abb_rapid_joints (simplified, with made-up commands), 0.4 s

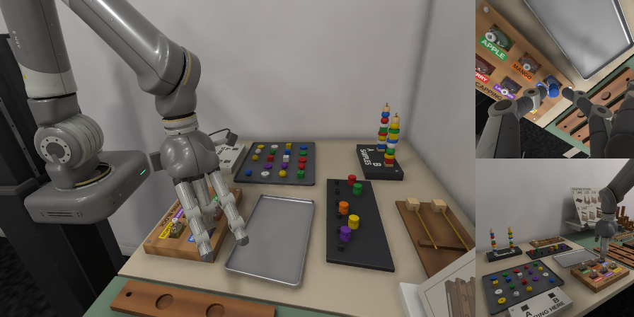R joints -10 3 -29 129 -15 52 23, 430 -132 77, 4 -6 -100, 59 -81 7, 27, tips 0 -26 175, 30 124 157, 0 24 178, -30 123 158. Torso joints 610. Base. Camera 606 -521 391, -20 88 -43, 98 17 -11
MoveAbsJ [-10.0,2.8,-28.6,129.2,-15.4,52.4,22.6], v10, fine, tool0;
g_MoveTo 26.7;
Set_thumb [0.0,-26.4,175.5];
Set_index [30.3,124.5,157.2];
Set_middle [0.0,23.5,178.2];
Set_ring [-30.3,123.4,158.2];
Set_torso [609.7];
Set_base [0.0,0.0,0.0];

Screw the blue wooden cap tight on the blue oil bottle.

MoveAbsJ [-7.0,2.2,-27.4,129.7,-11.4,51.4,-21.4], v30, fine, tool0;
g_MoveTo 26.5;
Set_thumb [0.0,-26.5,175.4];
Set_index [30.3,124.8,156.9];
Set_middle [0.0,23.7,178.2];
Set_ring [-30.3,124.8,156.9];
Set_base [0.2,0.0,0.0];
